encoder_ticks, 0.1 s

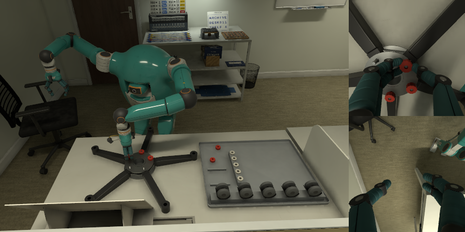R joints 114 138 -85 130 107 -87 -94, 284 -471 193, 1 0 -100, -35 94 0, 67, tips 0 -43 145, 12 41 147, -12 42 147. L joints 107 53 -79 95 -91 82 -81, 534 112 60, 1 0 -100, -84 -54 -1, 17, tips 0 18 144, 12 -17 146, -12 -16 146. Torso joints 378. Base. Camera 1268 613 872, -78 -27 -56, -31 95 -3
3349,3618,1080,3523,3271,1053,981,67,0,-43,145,12,41,147,-12,42,147,3264,2651,1149,3126,1012,2982,1122,17,0,18,144,12,-17,146,-12,-16,146,378,0,0,2048

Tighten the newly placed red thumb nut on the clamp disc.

3350,3617,1080,3522,3271,1052,981,67,0,-43,145,12,42,147,-12,42,147,3264,2652,1143,3128,1012,2973,820,2,0,-8,131,12,3,138,-12,3,138,377,0,0,2048
